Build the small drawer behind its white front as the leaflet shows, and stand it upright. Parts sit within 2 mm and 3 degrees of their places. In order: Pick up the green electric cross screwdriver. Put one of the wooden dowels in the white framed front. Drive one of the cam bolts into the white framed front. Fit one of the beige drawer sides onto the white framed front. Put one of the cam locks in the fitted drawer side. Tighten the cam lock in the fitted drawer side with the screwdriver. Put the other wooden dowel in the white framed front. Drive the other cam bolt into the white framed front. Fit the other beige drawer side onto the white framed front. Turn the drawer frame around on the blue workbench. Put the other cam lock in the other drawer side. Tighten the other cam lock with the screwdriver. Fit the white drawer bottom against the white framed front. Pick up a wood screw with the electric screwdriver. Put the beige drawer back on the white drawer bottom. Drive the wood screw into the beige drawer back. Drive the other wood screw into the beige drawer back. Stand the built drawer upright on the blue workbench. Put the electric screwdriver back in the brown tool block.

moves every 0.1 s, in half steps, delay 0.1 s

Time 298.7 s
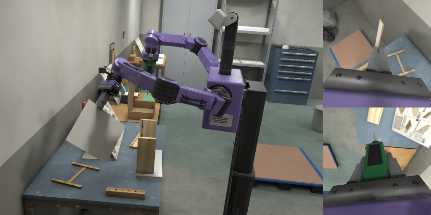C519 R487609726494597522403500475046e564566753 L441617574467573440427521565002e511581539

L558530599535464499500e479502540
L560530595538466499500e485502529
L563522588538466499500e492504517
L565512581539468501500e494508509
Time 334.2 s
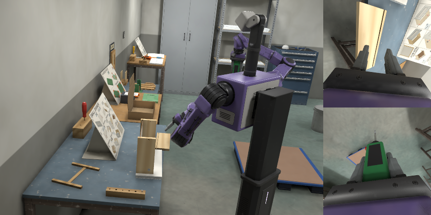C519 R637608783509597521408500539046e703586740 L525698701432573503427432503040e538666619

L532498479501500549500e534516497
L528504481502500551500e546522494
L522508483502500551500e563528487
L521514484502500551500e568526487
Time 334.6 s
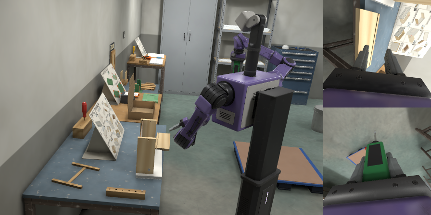C519 R637608783509597521408500539046e703586740 L530698698414552504448414502040e542668619

L519518485502500551500e559520492
L518522488502500551500
L515526490502500551500
L513528491502500551500
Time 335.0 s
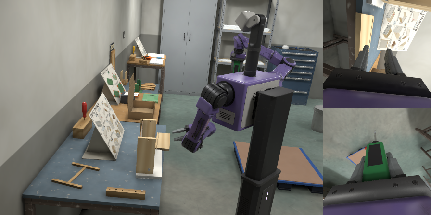C519 R637608783509597521408500539046e703586740 L533701695403525504475403500040e552671617

L513528491502502547500
L512520492500502533500
hold
hold
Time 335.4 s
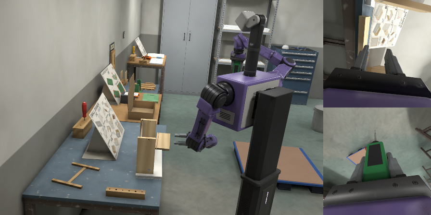C519 R637608783509597521408500539046e703586740 L535705694400501504499400500040e558672621

hold
L499500498500500500500
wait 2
L490522499
L481544500
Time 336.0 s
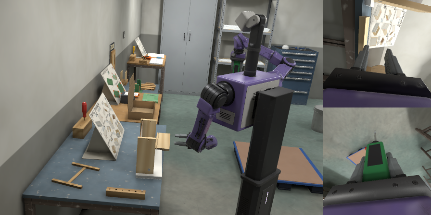C519 R637608783509597521408500539046e703586740 L535705694400500504500400500040e558672621

L472562501
L468562502
L460546500
L455526501e488494508
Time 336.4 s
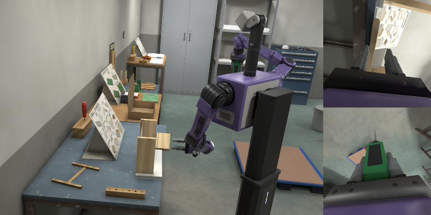C519 R637608783509597521408500539046e703586740 L531714694400499504501400500040e558670626

L451510501
L452502500
L464500500
hold
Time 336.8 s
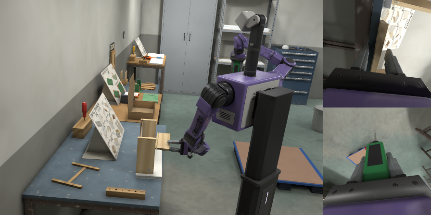C519 R637608783509597521408500539046e703586740 L523716695400500504500400500040e555669627

hold
L500500500500500500460
hold
hold
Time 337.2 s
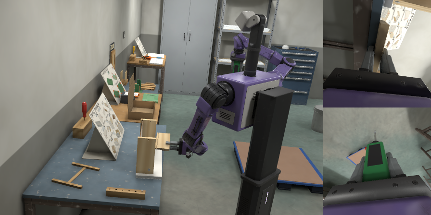C519 R637608783509597521408500539046e703586740 L522716695400500504500400500015e554669627

hold
hold
hold
L512476497
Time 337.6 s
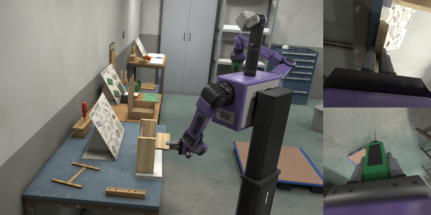C519 R637608783509597521408500539046e703586740 L522716695400500504500400500015e554669627

L525450498498500501500
L534428501489502502500
L532420505478504507500e500512464
L527428509466508510500
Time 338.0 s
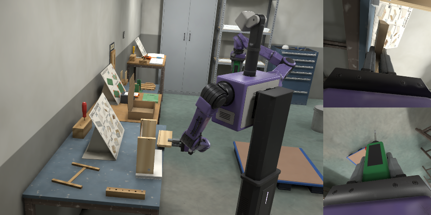C519 R637608783509597521408500539046e703586740 L525709695400500505500400503015e552669624

L523436513460510512500
L519444514456510512500
L517448515453510512500
L517450515453510512500
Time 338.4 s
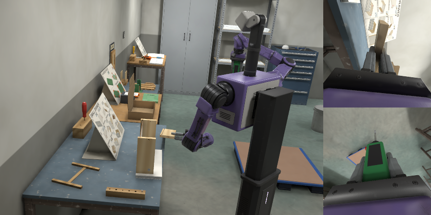C519 R637608783509597521408500539046e703586740 L529699697401497511506404526015e553671619

L517452515453512512500
L517450515456512512500
L517452515454512511500
L517452515454510511500
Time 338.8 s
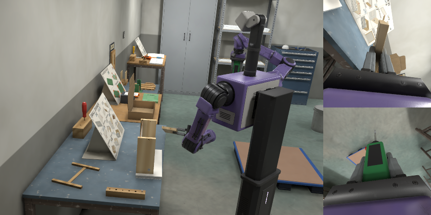C519 R637608783509597521408500539046e703586740 L532691700402495518514414550015e552672616

L518452517454510511500e506504484
L517452515456510512500e506504484
R499500498498500501500 L518454517456512512500e506504484
R493510500490504511500 L517454515454512514500
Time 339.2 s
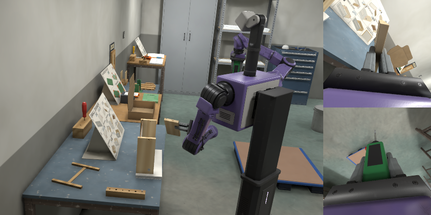C519 R637608783509597521408500539046e703586740 L535684702403496525521431569015e553672614

R485524503481508522500 L518454517454512514500
R479534504472510530500 L518456517454510514500
R478540507470512534500 L518456517455510515500
R480542506468512535500 L519458518456510517500
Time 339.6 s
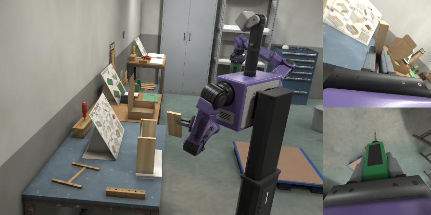C519 R635612783499599511410494543046e704588740 L538677705405497532530454583015e554673612

R479542504468512535500 L520458516456512517500
R478542503468512535500 L520460516457512519500
R478542503467512534500 L520460516457512521500e511502495
R479546504466512532500 L521462517457510521500
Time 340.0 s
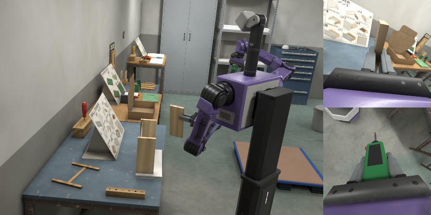C519 R631620784480598494415486551046e705593740 L541670708408497539539479590015e555673611

R482548505463510531500 L522462519458510523500
R482550505463510531500 L522464519458512523500
R481550503463510531500 L522464519459512522500
R481552503463510531500 L521466517458512523500
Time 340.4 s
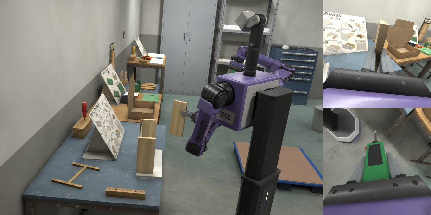C519 R628628785463590476421483559046e706597740 L544664711411496545545507589015e557673611

R482552502462510530500 L521466517460512524500
R482552502461508528500 L521468517459512525500e510502501
R485554503461508528500 L522468519459512525500
R483554504461506528500 L524468518459512525500
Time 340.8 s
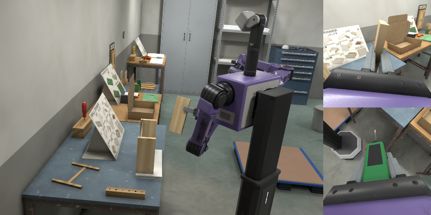C519 R625636786448575460427484566046e705598741 L548659714415496552548533581015e557674611

R486556504460506526500 L524470518460512526500
R486556504460506526500 L525472520460512526500
R486556504459506525500 L525476520461512528500
R486556504459506525500 L523476521462512530500
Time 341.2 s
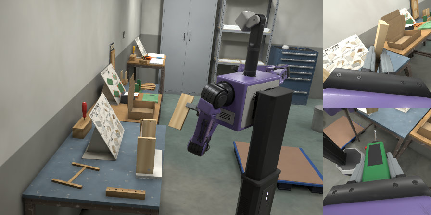C519 R623646787436556447431489572046e700597744 L552655718419498558546557568015e559674612

R486556504459504525500 L525478520462512530500e512500507
R487556506459504525500 L525480520463512531500e513500506
R487554506463504524500e427556531 L525484520463512531500e509500503
R491538504473504518500 L525486520463512531500e507500507
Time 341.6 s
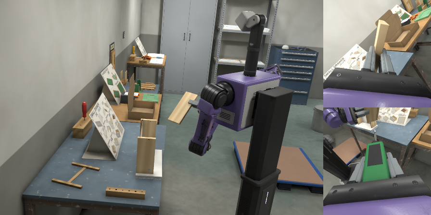C519 R621655788429533438433497575046e689599750 L556651721423498564539577550015e561674613

L528488520464512533500e505500508
L528488520466512532500
L529488519466512532500
L528488520466512532500
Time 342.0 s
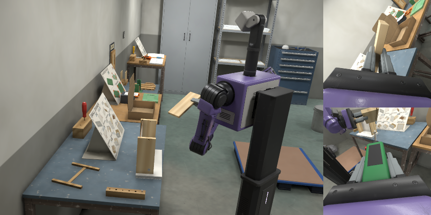C519 R620659788426524437435500576046e683606753 L560650725428498569526591531015e562674615

R499498498 L528490520464512533500
L526490521465512535500
R500498500498500501500 L525492520467512534500e508498509
L519492514477508523500
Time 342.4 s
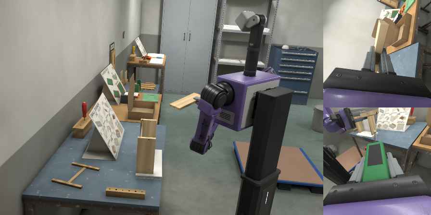C519 R619659788426524437435500576046e683606753 L564648728433499574510599510015e563673617

hold
L504496499496502505500
R499498498
hold
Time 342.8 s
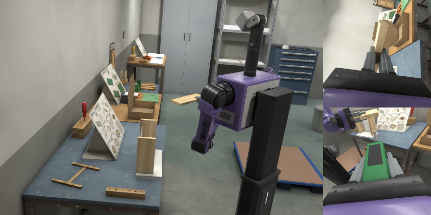C519 R620659788426523436435500576046e683606753 L566647730435500576503600502015e564673618

hold
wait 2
R501496497
hold
hold
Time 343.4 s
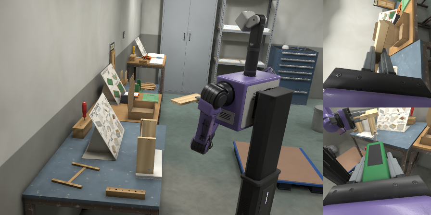C519 R619659788426523436435500576046e683606753 L566647730435500576502600502014e564673617

hold
hold
B500500505
B500500515
B500500528
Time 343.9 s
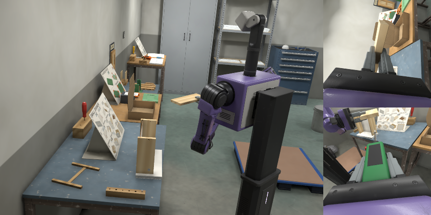C519 R619659788426523436435500576046e683606753 L566647729435500576502600502014e564673617

R496498498 L496500498 B500500539
R493498497 B500500550
B500500559
L498498497 B500500568
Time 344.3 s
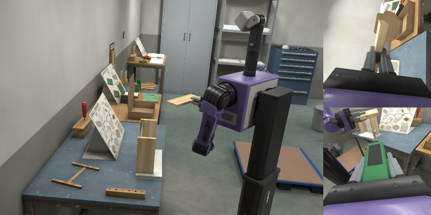C519 R604659787433523430428500569046e670606758 L557648723428500569502600502014e565673611

B500500574
R498496497 B500500580
B500500584
B500500587
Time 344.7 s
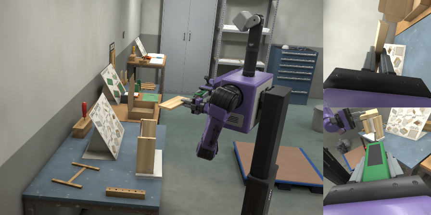C519 R573659779448523418415500553046e644606764 L539648707416500554502600503014e570673599

B500500588
L501498497 B500500587
B500500585
B500500581
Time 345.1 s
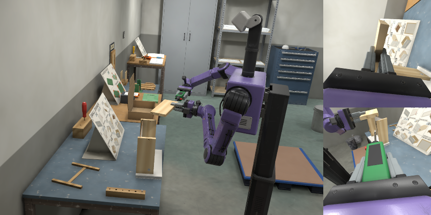C519 R538659762469523408405500532046e611606764 L523648684405500532501600503014e578673587

B500500575
B500500567
R503498501 B500500559
L503498501 B500500550
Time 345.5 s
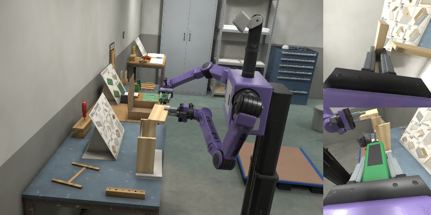C519 R513659740489523403401500511046e583606758 L514648661401500512500600503014e588673577

R504498502 B500500539
B500500528
L502498503 B500500516
R505498504
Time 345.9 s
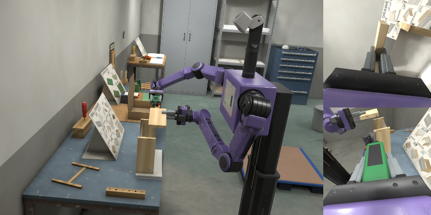C519 R501659727501523403400500499046e569606752 L511648648400500500500600503014e595673573

hold
hold
hold
hold
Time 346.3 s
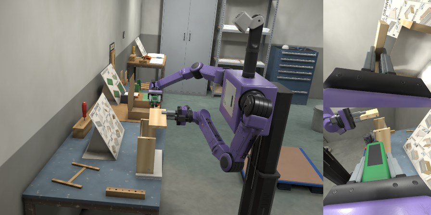C519 R500659726502523403400500498046e568606752 L511648647400500499500600503014e595673573

hold
L480512499
L460526500
L444538498500502500500
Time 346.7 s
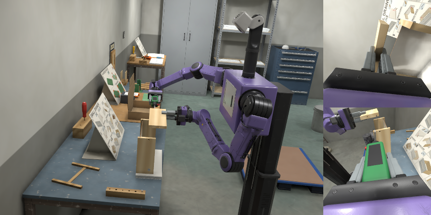C519 R500659726502523403400500498046e568606752 L510648647400500499500600503014e595673573

L444544498
L453544497
L466542499e485496495
L480528499
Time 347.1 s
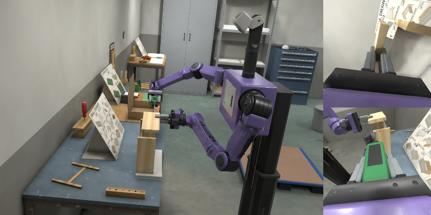C519 R500659726502523403400500499046e568606752 L501655648400500500500600504014e589672572

hold
hold
L502500499
hold
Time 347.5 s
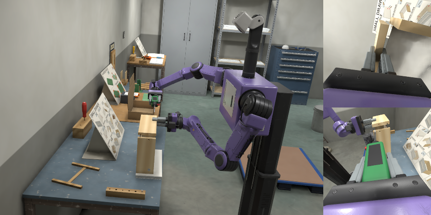C519 R500659726502523403400500498046e568606752 L499658647400500500500600504014e588671572

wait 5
L499504498498500501500
L494512499
L494516499498500504500
L494518499
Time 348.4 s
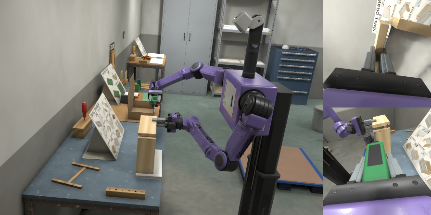C519 R500659726502523403400500498046e568606752 L498660647400500500500600503014e588671572

L498512494
L501506490
L502504492
L501508494
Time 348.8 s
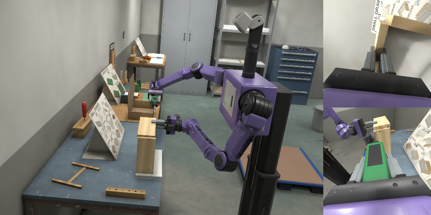C519 R500659726502523403400500498046e568606752 L498662647400499500499600503014e587671571

L499510496497500499500
L499510496494500499500
L501510497
hold
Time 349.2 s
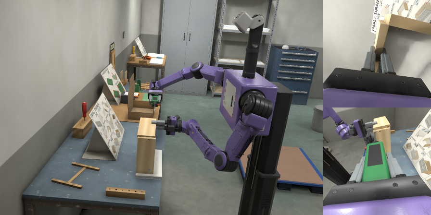C519 R500659726501523403400500499046e568606752 L498663647400499500499600501015e587671570

hold
hold
hold
L501504497
L501508497
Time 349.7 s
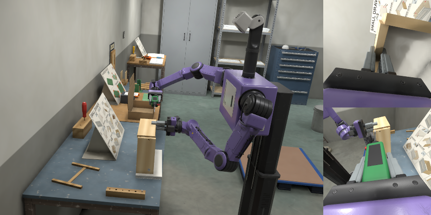C519 R500659726502523403400500498046e568606752 L498663647400499500499600499015e587671570

hold
L503504498
L506504498
L508504497
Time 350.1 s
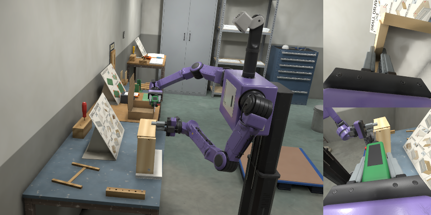C519 R500659726502523403400500498046e568606752 L498664647400499500499600500015e587671570

L508504497
L511502498
L511502498
L512502497
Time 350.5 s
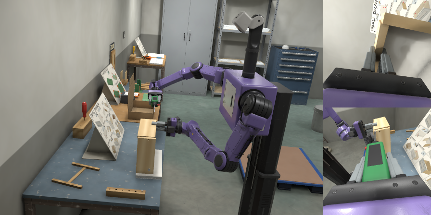C519 R500659726502523403400500498046e568606752 L498664647400498501498600500015e587671570

hold
hold
L503502498
L502502499
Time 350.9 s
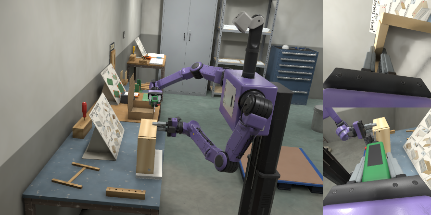C519 R500659726502523403400500498046e568606752 L499665647400499501499600500015e588671569

L499504498
L497504499
hold
hold
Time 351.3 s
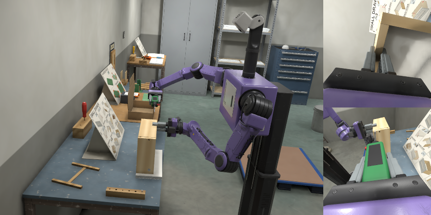C519 R500659726502523403400500498046e568606752 L499665647400499501499600500015e588671570

hold
R491516489 L499502498500500500516
R482534480500502500500e481524486 L499500498500500500534
R476546468e479536483
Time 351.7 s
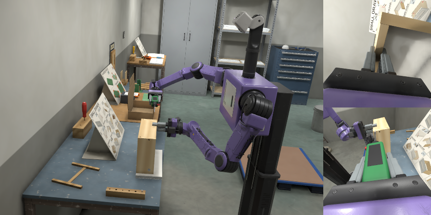C519 R500659726501523403400500499046e568606752 L499665647400499501499600500016e588671570

R476546463e486536485 L499500498500498500519e508502504
R483532456500502500500e496528493
R491518453e506516501 L500500500
R497506463 L486498500
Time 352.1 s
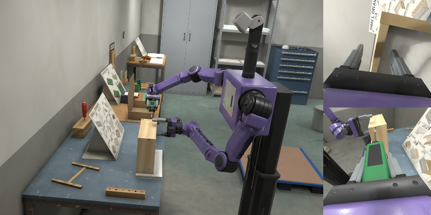C519 R496666720501523403400500499046e564612749 L499666647400499500499600500066e588672570

L468498499
L451498499
R501498497 L448500501
L461500499
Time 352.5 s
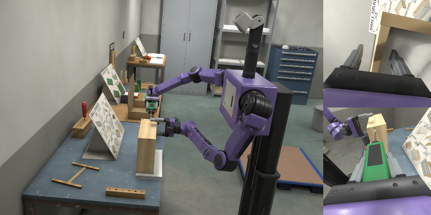C519 R496667716500523403400500500046e565612750 L495665647400499500499600500066e586671571

hold
hold
L502498499500500500460
L502498499500500500460
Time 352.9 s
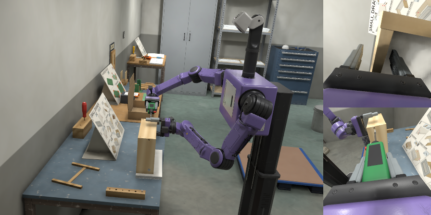C519 R496667716500523403400500500046e566612750 L490666647400499500499600500066e583669572

L500498500500500500460
L500500500500500500470
hold
hold
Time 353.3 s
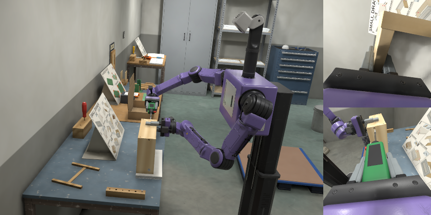C519 R496667716500523403400500500046e566612750 L490665647400499500499600500019e583669572

hold
hold
hold
hold
hold
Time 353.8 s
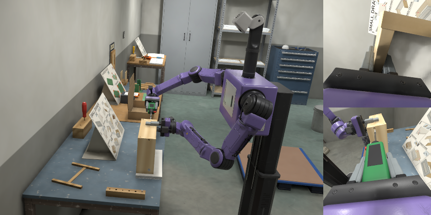C519 R496667716500523403400500500046e566612750 L490665647400500500500600500019e583669572

R500500500
hold
hold
hold
hold
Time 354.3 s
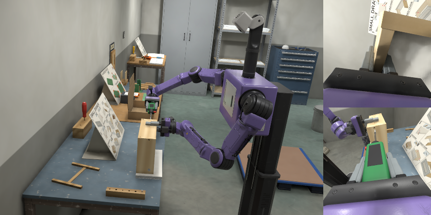C519 R496668716500523403400500500046e565612749 L490665647400500500500600500019e583669572

R502496492
R503494486
R504492481
R505492482e518498510
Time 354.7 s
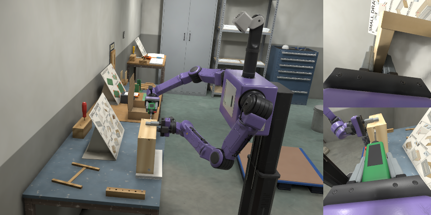C519 R496667715500523403400500500046e566612750 L490665647400500500500600500019e583669572

R504492488e513506508
Re511504505
hold
hold
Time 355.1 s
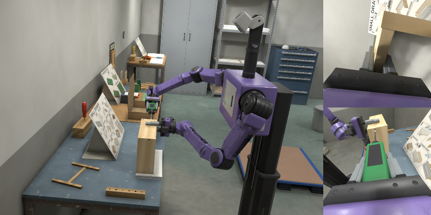C519 R496667713500523403400500500046e568612751 L490666647400500500500600500019e583669572

hold
R501500497
hold
R499502498
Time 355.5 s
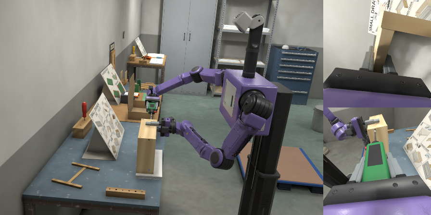C519 R496667712500523403400500500046e568612751 L490666647400500500500600500019e583669572

R500500500
hold
hold
hold
